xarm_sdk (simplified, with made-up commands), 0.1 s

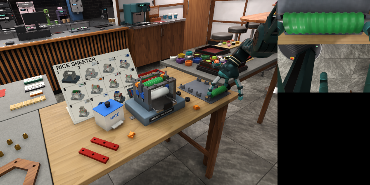R 217 -448 850, 0 0 -100, -86 -51 0, 148, tips 0 -83 152, 71 41 152, -72 41 152. Base. Camera 224 445 1311, 44 -75 -48, -88 -47 -7
arm.set_servo_cartesian([216.9, -447.8, 850.4, 180.0, -0.1, -59.1])
arm.set_gripper_position(850)
arm.move_thumb(0.0, -82.9, 152.1)
arm.move_index(71.4, 41.2, 152.4)
arm.move_middle(-71.8, 41.5, 152.2)
base.move(0.0, 0.0, 0.0)

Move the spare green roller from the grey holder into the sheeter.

arm.set_servo_cartesian([217.1, -447.6, 849.7, 179.9, -0.1, -59.1])
arm.set_gripper_position(844)
arm.move_thumb(0.0, -82.4, 152.3)
arm.move_index(71.1, 41.2, 152.5)
arm.move_middle(-68.8, 39.5, 152.2)
